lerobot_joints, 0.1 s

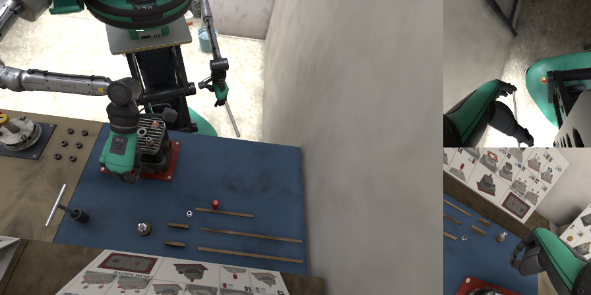R joints 85 40 -88 108 43 -94 99, 528 -132 937, 3 -1 -100, 86 -51 3, 1, tips 15 36 124, 16 58 125, 7 44 67, -10 41 59, -21 41 54. L joints -49 5 0 124 1 -75 34, 73 212 636, -60 -27 -76, -63 -43 65, 96, tips 15 12 123, 21 -106 124, 4 -106 125, -13 -107 122, -28 -104 102. Torso joints 268. Base. Camera 811 -29 1522, -44 20 -87, 31 95 6
{"right_j1.pos": 84.9, "right_j2.pos": 39.6, "right_j3.pos": -87.5, "right_j4.pos": 108.3, "right_j5.pos": 42.5, "right_j6.pos": -94.0, "right_j7.pos": 98.6, "right_grip.pos": 1, "right_thumb_x.pos": 15.2, "right_thumb_y.pos": 35.7, "right_thumb_z.pos": 124.1, "right_index_x.pos": 15.8, "right_index_y.pos": 58.5, "right_index_z.pos": 125.3, "right_middle_x.pos": 6.7, "right_middle_y.pos": 44.0, "right_middle_z.pos": 66.5, "right_ring_x.pos": -9.6, "right_ring_y.pos": 40.6, "right_ring_z.pos": 59.5, "right_little_x.pos": -21.2, "right_little_y.pos": 40.5, "right_little_z.pos": 53.8, "left_j1.pos": -48.7, "left_j2.pos": 4.9, "left_j3.pos": 0.0, "left_j4.pos": 124.2, "left_j5.pos": 0.6, "left_j6.pos": -75.4, "left_j7.pos": 34.1, "left_grip.pos": 100, "left_thumb_x.pos": 15.1, "left_thumb_y.pos": 12.0, "left_thumb_z.pos": 123.1, "left_index_x.pos": 21.1, "left_index_y.pos": -105.7, "left_index_z.pos": 124.2, "left_middle_x.pos": 4.0, "left_middle_y.pos": -106.2, "left_middle_z.pos": 125.3, "left_ring_x.pos": -12.6, "left_ring_y.pos": -106.9, "left_ring_z.pos": 121.5, "left_little_x.pos": -28.1, "left_little_y.pos": -104.4, "left_little_z.pos": 102.2, "t1.pos": 267.6, "forward.pos": 0.0, "left.pos": 0.0, "turn_left.pos": 0.0}

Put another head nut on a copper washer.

{"right_j1.pos": 86.2, "right_j2.pos": 49.0, "right_j3.pos": -86.8, "right_j4.pos": 119.5, "right_j5.pos": 43.8, "right_j6.pos": -85.1, "right_j7.pos": 85.6, "right_grip.pos": 0, "right_thumb_x.pos": 15.9, "right_thumb_y.pos": 42.3, "right_thumb_z.pos": 122.3, "right_index_x.pos": 16.7, "right_index_y.pos": 51.9, "right_index_z.pos": 123.4, "right_middle_x.pos": 6.6, "right_middle_y.pos": 43.9, "right_middle_z.pos": 66.3, "right_ring_x.pos": -9.7, "right_ring_y.pos": 40.8, "right_ring_z.pos": 59.3, "right_little_x.pos": -20.8, "right_little_y.pos": 40.5, "right_little_z.pos": 53.7, "left_j1.pos": -48.7, "left_j2.pos": 4.9, "left_j3.pos": 0.0, "left_j4.pos": 124.1, "left_j5.pos": 0.5, "left_j6.pos": -75.4, "left_j7.pos": 34.1, "left_grip.pos": 100, "left_thumb_x.pos": 15.1, "left_thumb_y.pos": 12.0, "left_thumb_z.pos": 123.1, "left_index_x.pos": 21.1, "left_index_y.pos": -105.7, "left_index_z.pos": 124.2, "left_middle_x.pos": 4.0, "left_middle_y.pos": -106.2, "left_middle_z.pos": 125.3, "left_ring_x.pos": -12.6, "left_ring_y.pos": -106.9, "left_ring_z.pos": 121.5, "left_little_x.pos": -28.1, "left_little_y.pos": -104.4, "left_little_z.pos": 102.2, "t1.pos": 267.9, "forward.pos": 0.1, "left.pos": 0.0, "turn_left.pos": 0.0}
